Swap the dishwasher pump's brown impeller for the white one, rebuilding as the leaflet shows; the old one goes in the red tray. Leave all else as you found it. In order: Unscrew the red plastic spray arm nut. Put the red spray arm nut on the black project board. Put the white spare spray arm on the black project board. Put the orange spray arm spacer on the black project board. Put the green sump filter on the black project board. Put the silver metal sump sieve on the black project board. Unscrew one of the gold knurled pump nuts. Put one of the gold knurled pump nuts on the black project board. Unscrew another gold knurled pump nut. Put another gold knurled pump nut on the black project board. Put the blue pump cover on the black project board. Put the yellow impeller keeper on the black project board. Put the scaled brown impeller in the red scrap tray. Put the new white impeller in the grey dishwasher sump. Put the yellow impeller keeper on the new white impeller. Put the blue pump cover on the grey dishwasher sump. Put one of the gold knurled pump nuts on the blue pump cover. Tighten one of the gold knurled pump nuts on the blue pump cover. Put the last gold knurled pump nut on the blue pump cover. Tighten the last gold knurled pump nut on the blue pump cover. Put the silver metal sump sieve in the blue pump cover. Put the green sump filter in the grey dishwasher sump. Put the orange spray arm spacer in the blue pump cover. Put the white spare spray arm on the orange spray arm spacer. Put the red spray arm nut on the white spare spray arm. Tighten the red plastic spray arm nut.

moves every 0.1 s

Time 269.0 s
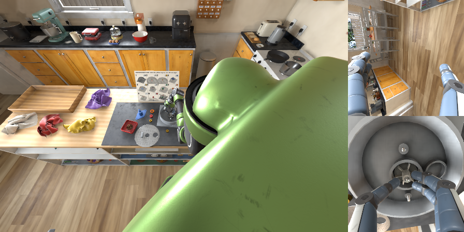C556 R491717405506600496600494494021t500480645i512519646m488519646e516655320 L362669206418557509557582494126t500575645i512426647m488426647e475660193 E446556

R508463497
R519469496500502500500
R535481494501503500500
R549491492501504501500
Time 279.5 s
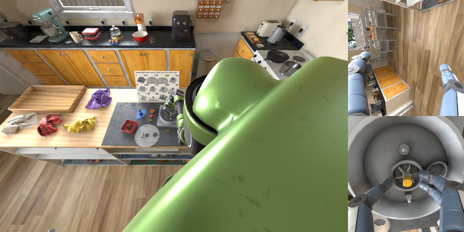C556 R491719405505600498600495494047t500467645i512532647m488531646e516655319 L362669206418557509557582494126t500575645i512426647m488426647e474660193 E446556

R499476499500501500500
R495467499500502500500
R485464500500504500500
R467468501500508500500
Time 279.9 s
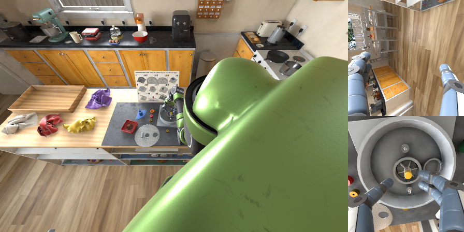C556 R489710405505600498600495492047t500467645i512532647m488531646e516656319 L362669206418557509557582494126t500575645i512426647m488426647e474660193 E446556

R450475502500512500500
R437481503500514500500
R430485503501515500500
R428488503501516500500
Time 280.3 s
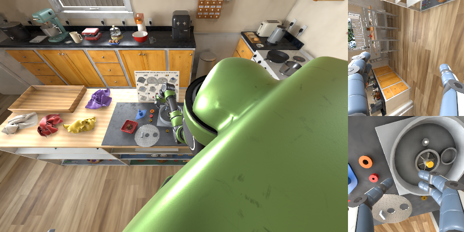C556 R474703406506600497598494480047t500467645i512532647m488531646e510654321 L362669206418557509557582494126t500575645i512426647m488426647e474660193 E446556

R427490503501516500500
R428490503501516501500
R428491503501516501500
R428493503501516501500
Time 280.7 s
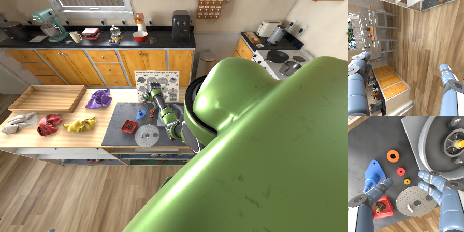C556 R447700408505600497592494461047t500467645i512532647m488531646e500650326 L362669206418557509557582494126t500575645i512426647m488426647e475660193 E446556

R429496503501516501500
R434500502501515501500
R445505502501512500500
R463511501501508500500
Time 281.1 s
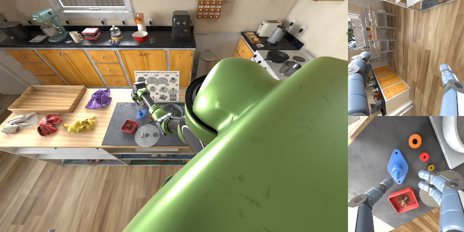C556 R425700409505600496584494446047t500467645i512532647m488531646e488643331 L362669206418557509557582494126t500575645i512426647m488426647e475660193 E446556

R480513500501505500500
R493510499
R498505499501501501500
R500501499
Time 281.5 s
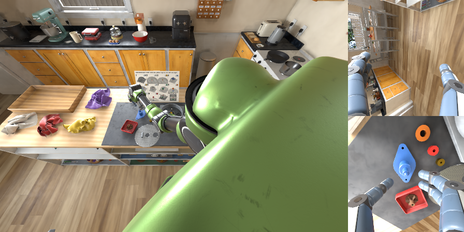C556 R420703409505600496581494442047t500467645i512532647m488531646e484640332 L362669206418557509557582494126t500575645i512426647m488426647e475660193 E446556

hold
hold
R501507498
R501515498
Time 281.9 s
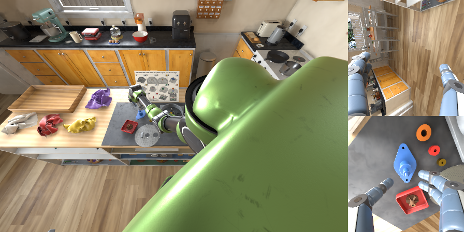C556 R420705409504600497581495442047t500467645i512532647m488531646e484640332 L362669206418557509557582494126t500575645i512426647m488426647e475660193 E446556

R501527498500499500500
R501533499
R501535499
R501532499
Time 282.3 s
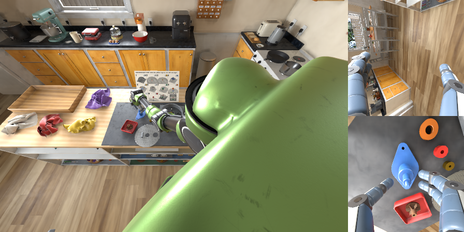C556 R420715409504600497582494443047t500467645i512532647m488531646e483639333 L362669206418557509557582494126t500575645i512426647m488426647e475660193 E446556

R501525499
R501518499
R500509499
hold
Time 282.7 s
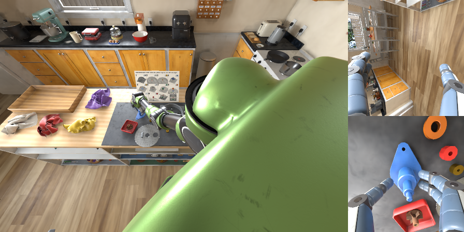C556 R420721409504600497582495443047t500467645i512532647m488531646e482637335 L362669206418557509557582494126t500575645i512426647m488426647e475660193 E446556

hold
hold
Rt500504500i500496500m500496500
R501499499t500512500i500488500m500489500
Ri500488500m500489500
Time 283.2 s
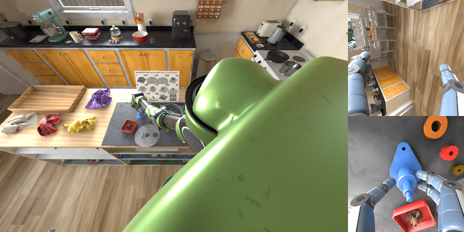C556 R420722409504600497582495443033t500475645i512525647m488525646e482637335 L362669206418557509557582494126t500575645i512426647m488426647e475660193 E446556

Ri500493500m500493500
Rt500502499i500498499m500499499
Rt500507497i500495498m500495498
Rt500512495i500492496m500492497
Rt500511496i500492497
Rt500512496i500490497m500490497
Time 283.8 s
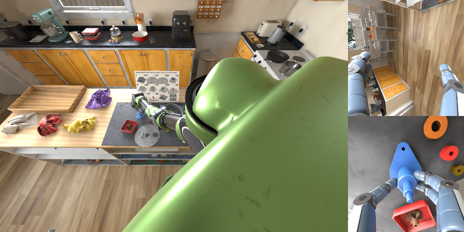C556 R420722409504600497582495443028t500478644i512523646m488523646e482637335 L362669206418557509557582494126t500575645i512426647m488426647e475660193 E446556

Rt500511497m500490498
R501497499
R501491499
R502483499
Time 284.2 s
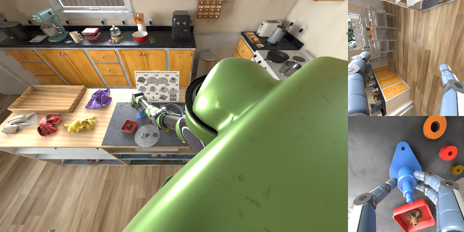C556 R420720409504600497582495443028t500478645i512522646m488523646e482637335 L362669206418557509557582494126t500575645i512426647m488426647e475660193 E446556

R509472499500497500500
R520463498500493500500
R537463496500489500500
R553468496500487500500
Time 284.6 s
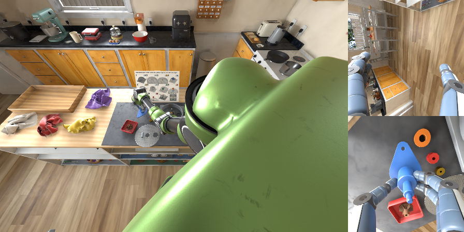C556 R427710408504600498586495449028t500478645i512522646m488523646e488643331 L362669206418557509557582494126t500575645i512426647m488426647e475660193 E446556

R563475495500486500500
R569480495500485500500
R570484495499485500500
R571486495499485500500
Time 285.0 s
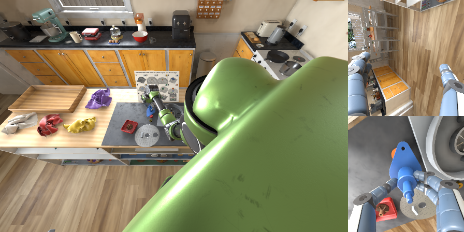C556 R446704407504600499592496462028t500478645i512522646m488523646e500650325 L362669206418557509557582494126t500575645i512426647m488426647e475660193 E446556

R571487495499485499500
R571488495500485499500
R572490495500485499500
R571493495499485500500
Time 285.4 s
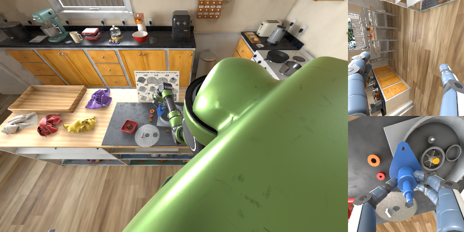C556 R472700406505600500598495480028t500478645i512522646m488523646e509654320 L362669206418557509557582494126t500575645i512426647m488426647e475660193 E446556

R566497496499486500500
R558502496499488500500
R541509497500491499500
R525513497
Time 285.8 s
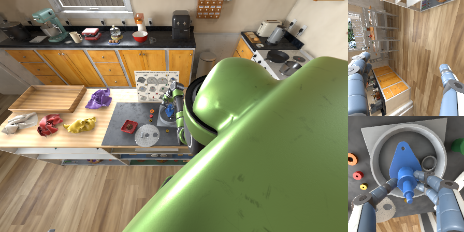C556 R489701405505600500600495493028t500478645i512522646m488523646e515655319 L362669206418557509557582494126t500575645i512426647m488426647e474660193 E446556

R511512498
hold
R501502499500500500500
hold
hold
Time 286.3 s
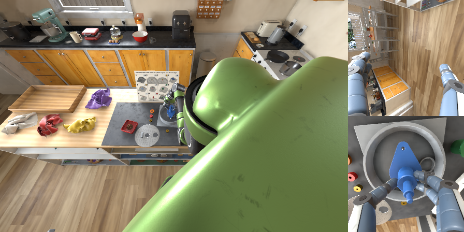C556 R491704405505600500600495494028t500478645i512522646m488523646e516656319 L362669206418557509557582494126t500575645i512426647m488426647e475660193 E446556

hold
R500503499498501500500
R500507499497501500500
R500511499497501499500
R500512499
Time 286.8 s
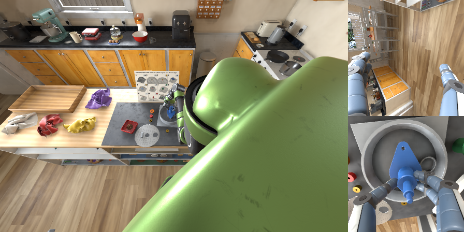C556 R491706405505600497600494493028t500478645i512522646m488523646e516655320 L362669206418557509557582494126t500575645i512426647m488426647e475660193 E446556

R500513499
R500513499i500491498m500490497
R501513499
R501511499
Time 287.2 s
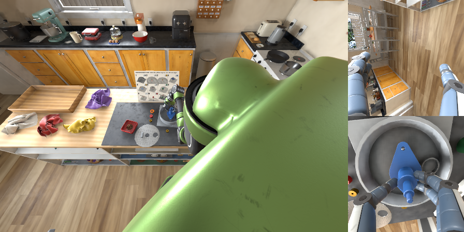C556 R491711405506600496600494493028t500478645i512522646m488523646e516655320 L362669206418557509557582494126t500575645i512426647m488426647e475660193 E446556

R501507499
hold
hold
hold
Rt500506499i500495499m500495499
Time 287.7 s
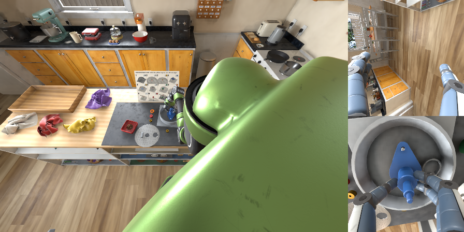C556 R491713405506600497600494493029t500477645i512523647m488523647e516655320 L362669206418557509557582494126t500575645i512426647m488426647e474660193 E446556

Rt500499500i500499500m500499500
Rt500499500i500502500m500502500
Rt500498500i500503500m500503500
Rt500497500i500504500m500504500
Rt500495500i500505500m500505500
hold
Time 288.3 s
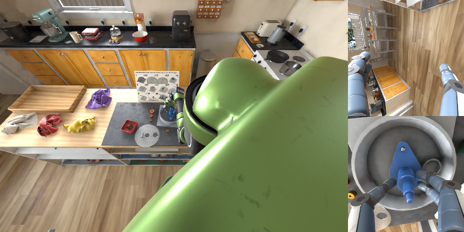C556 R491713405506600497600494493038t500472645i512528647m488528647e516655320 L362669206418557509557582494126t500575645i512426647m488426647e475660193 E446556

Rt500497500
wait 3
R500498499
R500493499
R500484499
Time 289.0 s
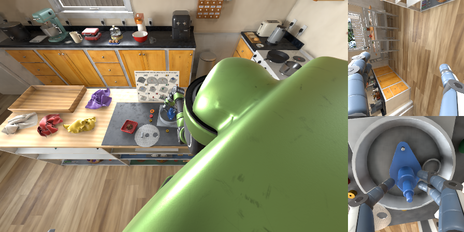C556 R491712405506600497600494493042t500470645i512529647m488530647e516655320 L362669206418557509557582494126t500575645i512426647m488426647e475660193 E446556

R499471498500499501500t500499500
R498457498500497501500
R491454496500494501500
R480461492501493501500
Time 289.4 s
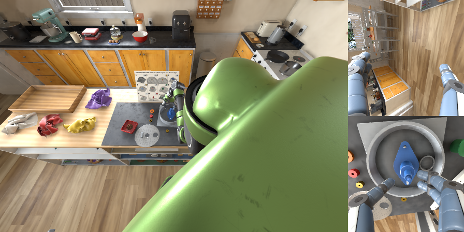C556 R489699404505600497600495497043t500469645i512529647m488530647e516655321 L362669206418557509557582494126t500575645i512426647m488426647e474660193 E446556

R465479487501491501500
R451497483501490502500
R442512480500489502500
R438522479500489502500
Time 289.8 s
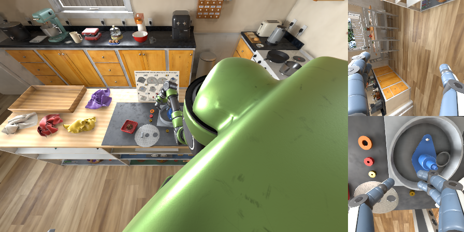C556 R473698399504600498600496508043t500469645i512529647m488530647e512655320 L362669206418557509557582494126t500575645i512426647m488426647e474660193 E446556

R438528479500489502500
R439531480501489503500
R442534481501489503500
R447536482501489503500
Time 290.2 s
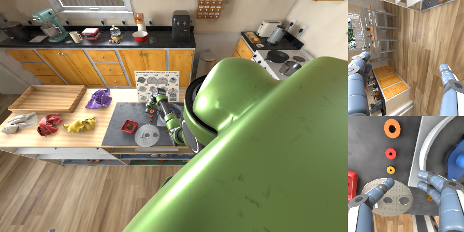C556 R456707394502600499598498519043t500469645i512529647m488530647e506655319 L362669206418557509557582494126t500575645i512426647m488426647e475660193 E446556

R458536485501491502500
R473532490501494502500
R487523494501496502500
R496513497
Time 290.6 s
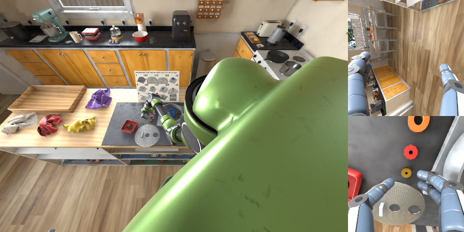C556 R445719390500600500596500528043t500469645i512529647m488530647e502653319 L362669206418557509557582494126t500575645i512426647m488426647e475660193 E446556

R500505498500499501500
hold
hold
hold
R500505500t500504500i500495500m500495500
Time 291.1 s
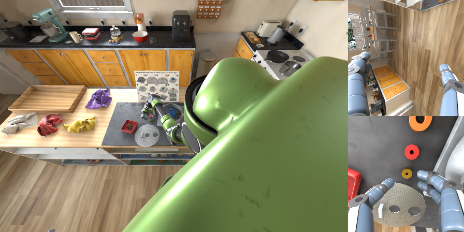C556 R444720390500600500596500529043t500469645i512529647m488530647e502653320 L362669206418557509557582494126t500575645i512426647m488426647e475660193 E446556

R500512500
R501519500t500504500i500496500
R501521499t500503500i500498500
R501518499t500501500
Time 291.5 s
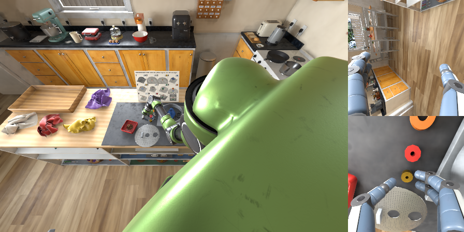C556 R444725390500600499596500529034t500474645i512524647m488525647e501653321 L362669206418557509557582494126t500575645i512426647m488426647e475660193 E446556

R500513499
R500507499
hold
hold
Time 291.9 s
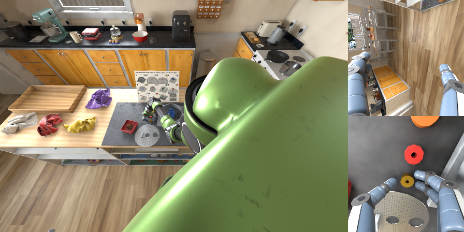C556 R444729390500600500596500528033t500474645i512524647m488525647e501652321 L362669206418557509557582494126t500575645i512426647m488426647e475660193 E446556

hold
Rt500503500i500496500m500496500
Rt500511500i500488500m500488500
Ri500488500m500488500
Rt500510500i500495500m500495500
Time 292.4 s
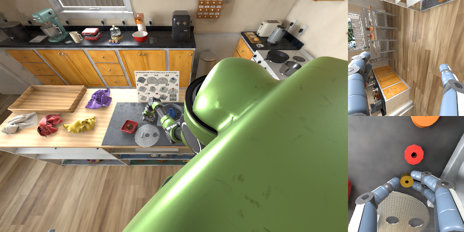C556 R444729390500600500596500528017t500482645i512516647m488517647e501652321 L362669206418557509557582494126t500575645i512426647m488426647e475660193 E446556

Rt500500499
Rt500504498i500496498m500496498
Rt500507497i500492497m500493497
Rt500509497i500492497m500492497
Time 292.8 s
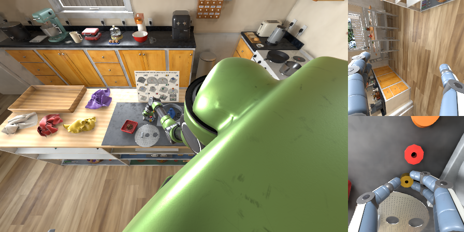C556 R444729390500600500596500528016t500482645i512515647m488516647e501652321 L362669206418557509557582494126t500575645i512426647m488426647e475660193 E446556

hold
Rt500509497
R501498499
R501492500
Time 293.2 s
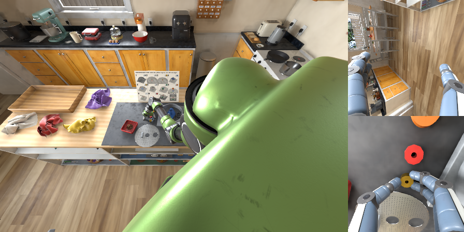C556 R444729390500600500596500529015t500483645i512515647m488515646e501652321 L362669206418557509557582494126t500575645i512426647m488426647e475660193 E446556

R501483500
R504470502500496500500
R510460504500491500500
R523457512500486500500
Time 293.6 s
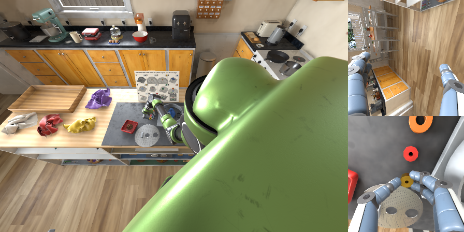C556 R446719391500600500594500534015t500483645i512515647m488515646e502653321 L362669206418557509557582494126t500575645i512426647m488426647e475660193 E446556

R536461520500482500500
R548470527500481500500
R555477532500480500500
R559484533499480499500
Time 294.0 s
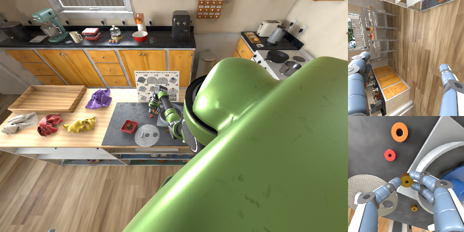C556 R461710400499600500585500553015t500483645i512515647m488515646e505651327 L362669206418557509557582494126t500575645i512426647m488426647e475660193 E446556

R559487534500480499500
R559490533500480499500
R559492532501481500500
R554495528505482500500
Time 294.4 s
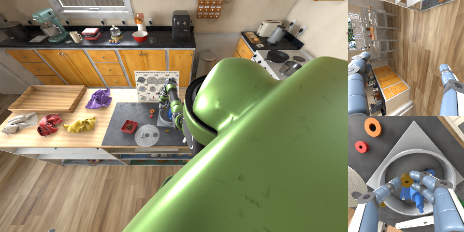C556 R478707410500600501572500569015t500483645i512515647m488515646e509645337 L362669206418557509557582494126t500575645i512426647m488426647e475660192 E446556

R546499523508485501500
R534504517504488500500
R522507513498492499500
R512510508495495498500
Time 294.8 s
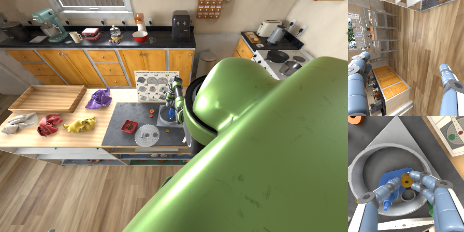C556 R491709418498600504561498579015t500483645i512515647m488515646e513641344 L362669206418557509557582494126t500575645i512426647m488426647e474660193 E446556

R505511504495497498500
R502508500
hold
hold
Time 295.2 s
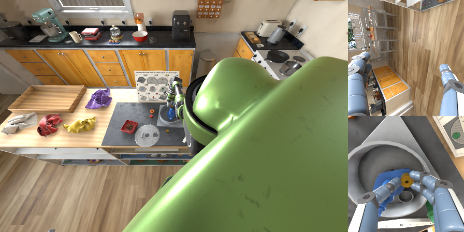C556 R492712418500600500559500581015t500483645i512515647m488515646e513636348 L362669205418557509557582494126t500575645i512426647m488426647e475660192 E446556

hold
hold
R500499499
R500502499
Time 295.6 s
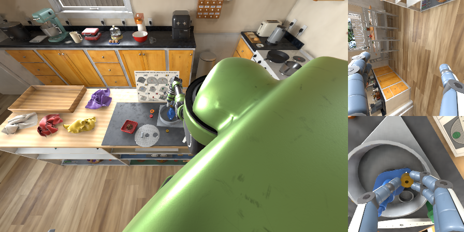C556 R492712418500600500559500581015t500483645i512515647m488515646e513636349 L362669206418557509557582494126t500575645i512426647m488426647e475660193 E446556

R500507499
R500511498
R500512498
R500511498
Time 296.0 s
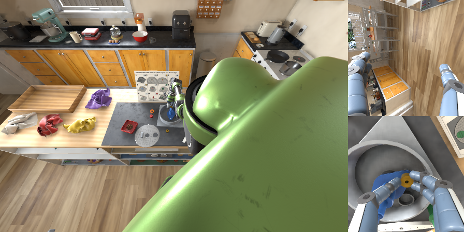C556 R492715418500600500559500581015t500483645i512515647m488515646e513635350 L362669206418557509557582494126t500575645i512426647m488426647e475660192 E446556

R500509498
R500507498
hold
hold
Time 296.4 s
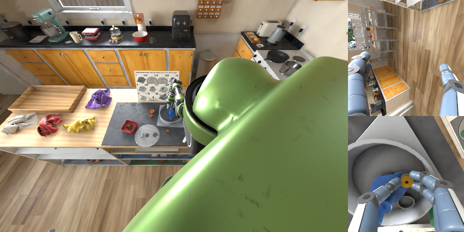C556 R492718418500600500559500581015t500483645i512515646m488516646e512634351 L362669206418557509557582494126t500575645i512426647m488426647e474660193 E446556

R500500499
hold
hold
R500499499
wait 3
R500499499500502500500
R499500499500508500500
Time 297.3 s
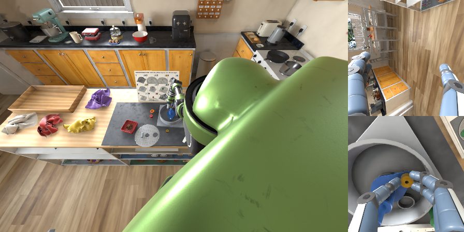C556 R492718418500600500559500580015t500483645i512515646m488515646e512634351 L362669206418557509557582494126t500575645i512426647m488426647e474660193 E446556

R499500500500527500500
R499500500500549500500
R499500500501565500500
R499500500501573500500
